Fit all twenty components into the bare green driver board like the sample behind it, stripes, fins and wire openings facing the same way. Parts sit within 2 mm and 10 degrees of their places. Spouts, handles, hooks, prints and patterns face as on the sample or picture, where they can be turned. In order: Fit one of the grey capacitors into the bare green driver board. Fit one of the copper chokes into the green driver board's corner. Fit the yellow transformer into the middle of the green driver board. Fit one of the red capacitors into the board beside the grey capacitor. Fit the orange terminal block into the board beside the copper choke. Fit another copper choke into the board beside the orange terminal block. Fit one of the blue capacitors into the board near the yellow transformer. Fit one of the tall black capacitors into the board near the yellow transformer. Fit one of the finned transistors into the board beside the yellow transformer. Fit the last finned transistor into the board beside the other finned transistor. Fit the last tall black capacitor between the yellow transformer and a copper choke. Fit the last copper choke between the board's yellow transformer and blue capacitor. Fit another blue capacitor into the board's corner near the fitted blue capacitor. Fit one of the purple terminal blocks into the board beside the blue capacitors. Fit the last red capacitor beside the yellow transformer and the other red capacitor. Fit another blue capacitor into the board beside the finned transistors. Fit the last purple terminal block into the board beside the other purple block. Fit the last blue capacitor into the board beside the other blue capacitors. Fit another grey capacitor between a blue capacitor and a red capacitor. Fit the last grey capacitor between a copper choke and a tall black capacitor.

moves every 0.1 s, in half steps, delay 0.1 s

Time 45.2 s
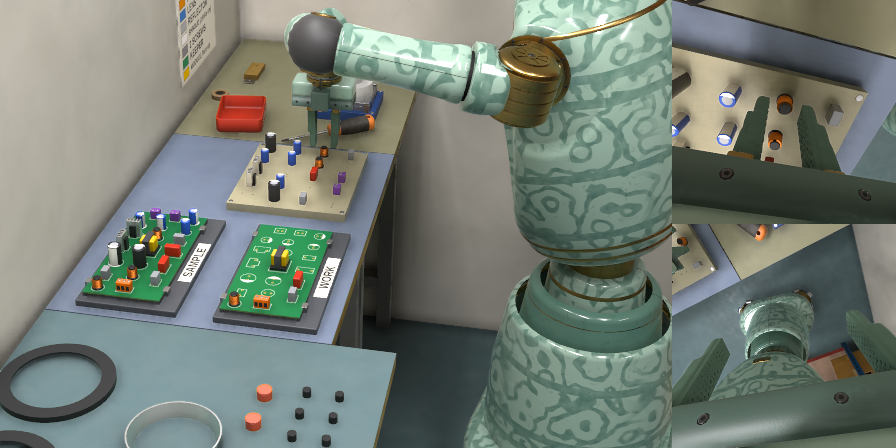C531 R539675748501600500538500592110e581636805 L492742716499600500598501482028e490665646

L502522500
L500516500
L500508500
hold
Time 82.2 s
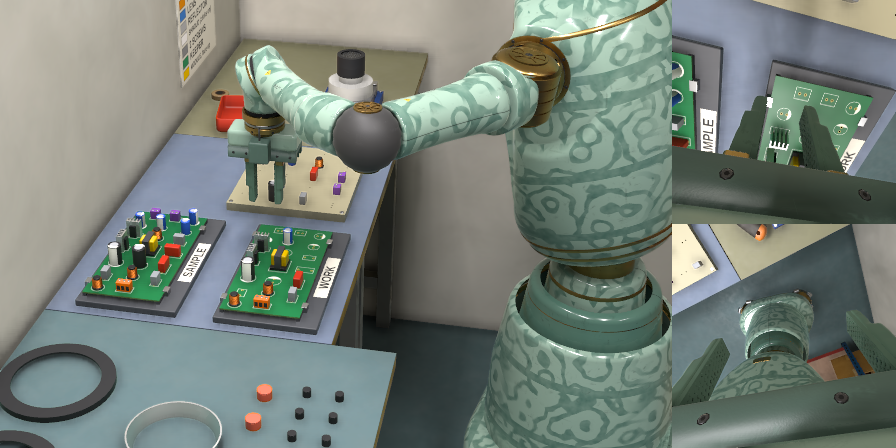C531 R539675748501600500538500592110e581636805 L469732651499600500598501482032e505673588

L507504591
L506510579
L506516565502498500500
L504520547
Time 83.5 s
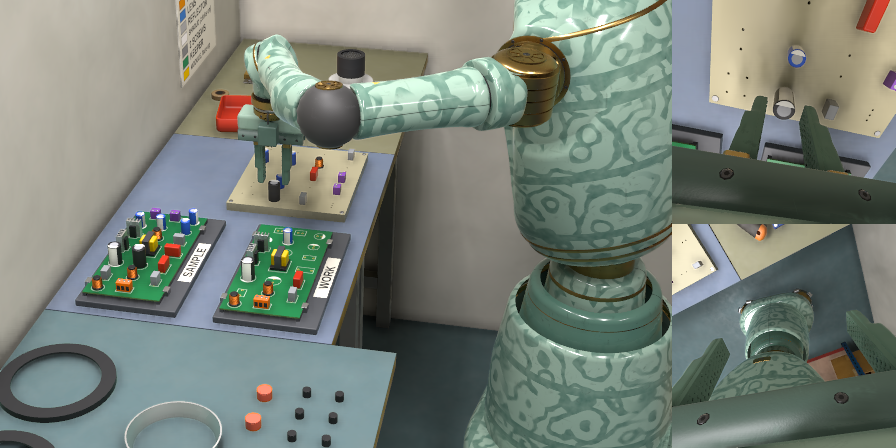C531 R539675748501600500538500592110e581636805 L471740673500600500598500483032e495677605

L502522500
L502512500
hold
hold
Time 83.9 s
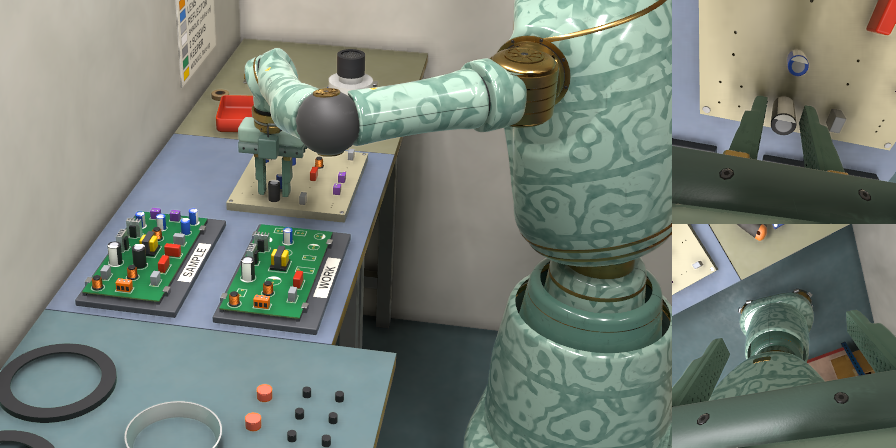C531 R539675748501600500538500592110e581636805 L471745673500600500598500482032e495678605

hold
L500498498500500500468
hold
hold
hold
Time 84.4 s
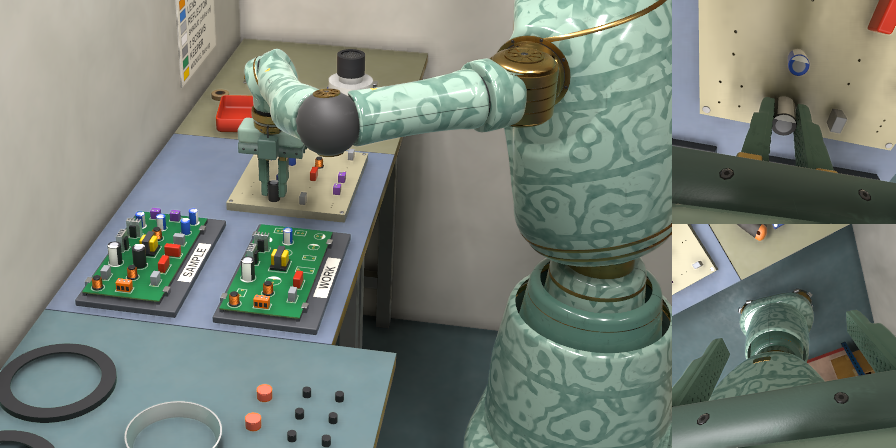C531 R539675748501600500538500592110e581636805 L471745673500600500598500482019e495678605

L502490500
L502476500
L501460486
L502450460500502500500
L504454434
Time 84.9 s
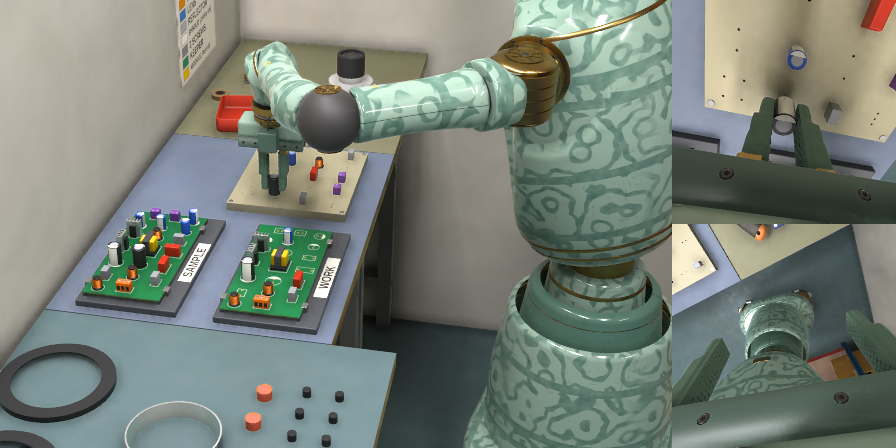C531 R539675748501600500538500592110e581636805 L471739671499600500598501482019e497675601

L504466412
L504482400
L504492394
L506498394
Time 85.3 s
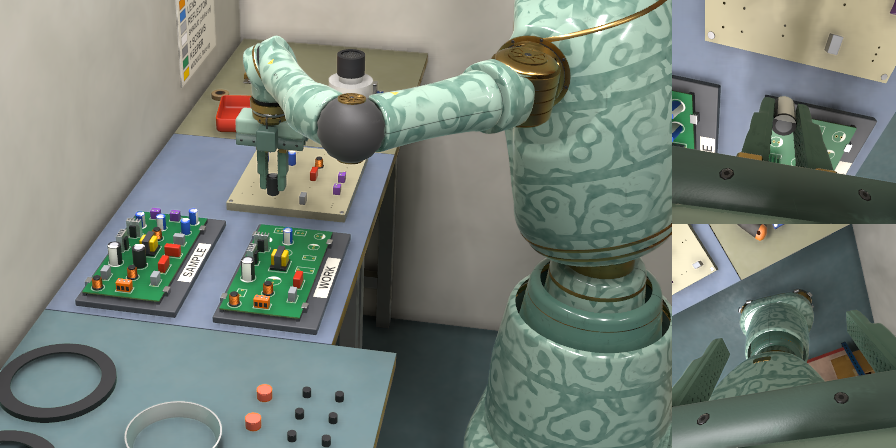C531 R539675748501600500538500592110e581636805 L471733652499600501598501481019e508675585

L506500394
L506500394
L506500396
L504502400
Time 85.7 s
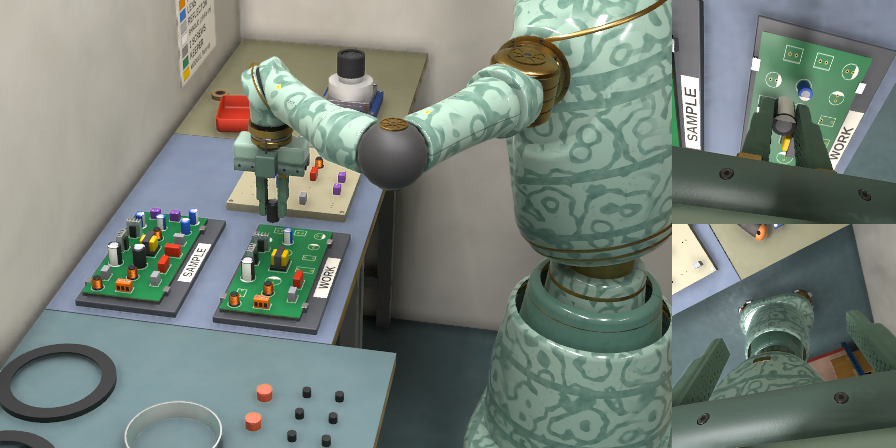C531 R539675748501600500538500592110e581636805 L473733629500600500598500481019e522677572

L503504408
L503510424
L504518442
L503524464
